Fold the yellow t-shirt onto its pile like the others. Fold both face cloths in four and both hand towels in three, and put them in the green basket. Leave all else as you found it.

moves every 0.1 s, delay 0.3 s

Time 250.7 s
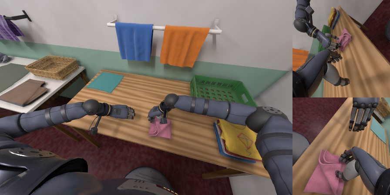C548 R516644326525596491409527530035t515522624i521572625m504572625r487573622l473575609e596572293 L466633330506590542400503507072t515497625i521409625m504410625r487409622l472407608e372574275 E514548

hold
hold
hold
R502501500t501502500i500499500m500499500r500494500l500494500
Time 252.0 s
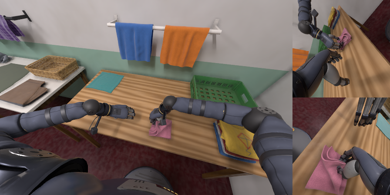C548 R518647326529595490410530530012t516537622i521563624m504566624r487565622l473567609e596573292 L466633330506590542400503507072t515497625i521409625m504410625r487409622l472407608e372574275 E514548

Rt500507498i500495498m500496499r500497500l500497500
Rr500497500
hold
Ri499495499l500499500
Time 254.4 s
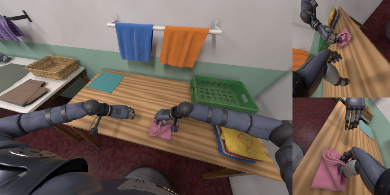C548 R522642322506600497410507544005t515540622i520560625m504560625r487555621l472557609e611574280 L466633330506590542400503507072t515497625i521409625m504410625r487409622l472407608e372574275 E514548

R503501498t500495501i500502500m501503500r500508501l500507500
R503500498t500488502i500506500m500506500r501509500l500510500
R502500499t499488501i500507500m500506500r500509499l500509500
R501500500t500491501l500506500
Rt500497500i500502500r500503500
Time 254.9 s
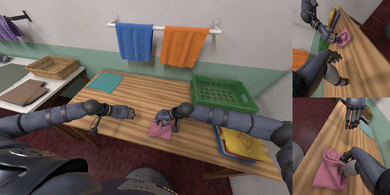C548 R523642321506600497410507544010t515537623i521561625m504562625r487560622l472562609e612574279 L466633330506590542400503507072t515497625i521409625m504410625r487409622l472407608e372574275 E514548

hold
hold
hold
Rt500504500i500496500m500496500r500496500l500495500
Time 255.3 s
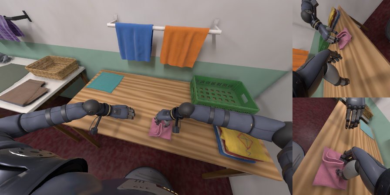C548 R524642321506600497410507544025t515527624i521567625m504567625r488568621l472569609e612574279 L466633330506590542400503507072t515497625i521409625m504410625r487409622l472407608e372574275 E514548

Rt500505500i500495500m500495500r500495500
Ri500495500m500495500r500495500l500494500
Rt500504500i500495500m500495500r500495500l500494500
Rt500503500i500495500m500495500r500495500l500494500
Rt500503500i500495500m500495500r500495500l500494500
Rt500504500i500495500m500495500r500495500l500494500
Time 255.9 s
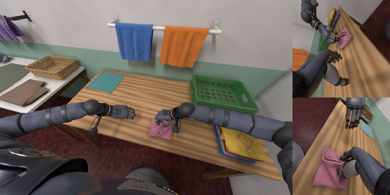C548 R524642321506600497410507544014t515532624i521561625m504561625r488562622l472562610e612574279 L466633330506590542400503507072t515497625i521409625m504410625r487409622l472407608e372574275 E514548

Rt500504500i500494500m500495500r500495500l501494500
Rt500504500i500494500m500495500r500495500l501494500
Rt500505500i500493499m500495500r500495500l500494500
Rt500507499i500492498m500494499r500495500
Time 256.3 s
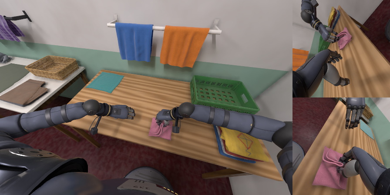C548 R524642321506600497410507544005t515535625i521556626m504555626r488555622l472554610e612574279 L466633330506590542400503507072t515497625i521409625m504410625r487409622l472407608e372574275 E514548

Rt500504499m500494499r500495500
Rt500511497i499492497m500497498
Rt501518494i499489496m500496497
Rt501522492i499487495m500496497
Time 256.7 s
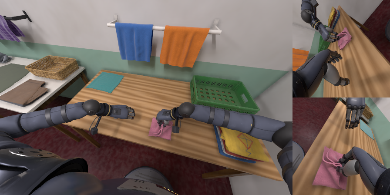C548 R524642321506600497410507544003t515534626i522553627m504550626r487549622l472549610e612574279 L466633330506590542400503507072t515497625i521409625m504410625r487409622l472407608e372574275 E514548

hold
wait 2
R501500498501503501500t502520493
R503500497502507503500
R505499495504510505500
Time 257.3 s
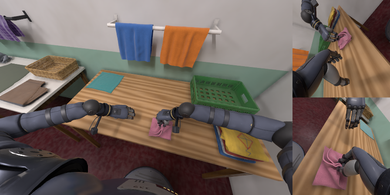C548 R524642321506600497410507544001t515536625i523553626m503551625r487547622l472548610e612574279 L466633330506590542400503507072t515497625i521409625m504410625r487409622l472407608e372574275 E514548

R506499494505512506500
R506499493505513506500
R505500493505513506500
R505500494505513506500
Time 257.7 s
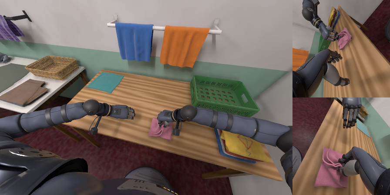C548 R525642320501600501416500554001t515536625i523553626m503551626r487547622l472548610e617578273 L466633330506590542400503507072t515497625i521409625m504410625r487409622l472407608e372574275 E514548

R505500494505513506500
R505501493506513505500
R505501493507513505500
R505501493508512505500
